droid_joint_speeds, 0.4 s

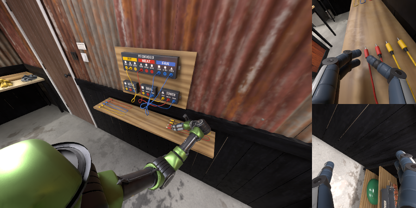R joints 6 -40 132 18 -63 27, 383 -245 737, 85 -24 -47, 23 -63 74, 126, tips 0 -75 146, 12 74 147, -12 74 147. L joints -22 39 71 -49 -85 158, 688 178 903, -7 86 -50, 94 -11 -32, 11, tips 0 14 145, 12 -14 146, -12 -14 146. Torso joints 491. Base. Head 27 34. Camera 111 39 1515, 73 38 -57, 46 -89 0

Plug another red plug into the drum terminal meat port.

[0.00, 0.00, 0.00, 0.00, 0.00, 0.00, 0.00, 0.000, 0.000, 0.000, 0.000, 0.000, 0.000, 0.000, 0.000, 0.000, 0.09, -0.06, -0.04, 0.03, 0.13, 0.03, 0.90, 0.000, 0.004, 0.003, 0.000, -0.003, 0.000, 0.000, -0.002, 0.002, 0.000, 0.000, 0.000, 0.000, 0.00, 0.00]
